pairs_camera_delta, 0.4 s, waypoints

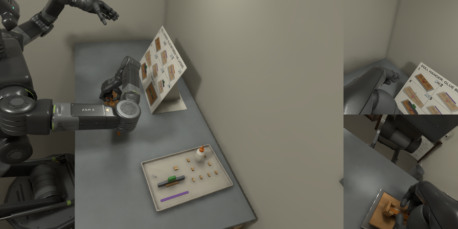R -303 -67 1128, -9 70 71, -97 8 -21, 6, tips 17 32 106, 18 62 108, 7 44 72, -10 40 65, -21 39 57. L -302 -472 1112, 68 68 28, -30 60 -74, 96, tips 15 12 123, 21 -106 124, 4 -106 125, -13 -107 122, -28 -104 102. Base. Camera 818, 9 -70 -71

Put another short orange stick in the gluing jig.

R: position x=+2 y=-15 z=-16 rotation rx=-0.1 ry=+0.0 rz=+0.0 grip=+1 index index_x=+0 index_y=+0 index_z=+0 middle middle_x=+0 middle_y=+0 middle_z=+1 ring ring_x=+0 ring_y=+0 ring_z=+0 little little_x=+0 little_y=+0 little_z=+2 | L: rotation rx=+0.1 ry=+0.0 rz=+0.0 | base forward=+0 left=+0 turn_left=+0.0
